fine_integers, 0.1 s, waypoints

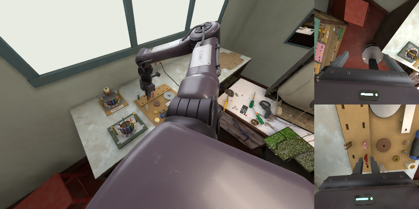R 385 -518 69, 0 0 -100, -92 40 0, 22. L 494 180 336, 0 0 -100, 0 -100 0, 110. Base. Head -63 50. Camera 89 -71 612, 28 -57 -77, -89 -45 0
38492,-51777,6945,-17165,26298,34,2174,49430,17954,33555,-31405,-5,36,11000,0,0,0,-11064,8799

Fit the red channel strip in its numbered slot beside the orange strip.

38469,-51781,6918,-17156,26284,-29,0,49414,18002,33552,-31414,-6,20,11000,57,15,9,-11051,8795
